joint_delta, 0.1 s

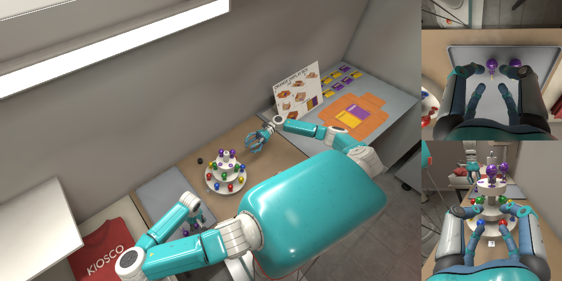R joints 41 40 -49 79 -41 62 -137, 448 -81 166, -17 97 -17, 72 0 -70, 44, tips 0 -29 123, 29 0 123, 0 29 123, -29 0 123. L joints 20 80 -47 141 63 -80 29, 248 338 84, 0 0 -100, -81 58 0, 38, tips 0 26 123, 25 0 123, 0 -25 123, -26 0 124. Torso joints 502. Base. Camera -134 410 1163, 56 -26 -79, -45 -89 -3

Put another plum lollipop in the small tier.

R500500500500500500500501t500500500i500500500m500500500r500500500 L485483483481463513489501t500500500i500500500m500500500r501500500 B500500500
